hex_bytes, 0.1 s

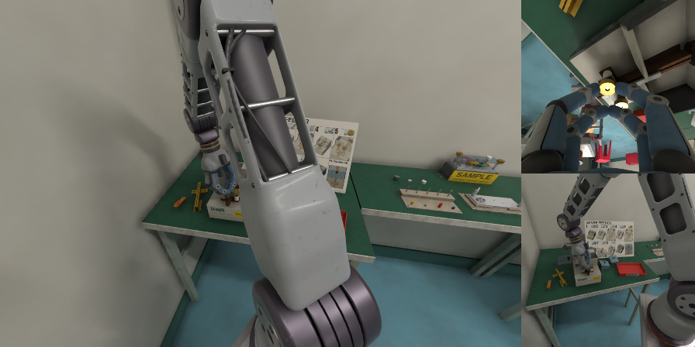R -123 462 526, 22 96 -18, 62 0 78, 18, tips 18 -17 146, 18 17 146, -18 6 143, -18 -6 143. Base. Head -50 37. Camera 1388, 0 60 80, 100 0 0

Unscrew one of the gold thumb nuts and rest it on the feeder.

80183080772B7EE55FF91800800800800800800800800800800800800800800800800800
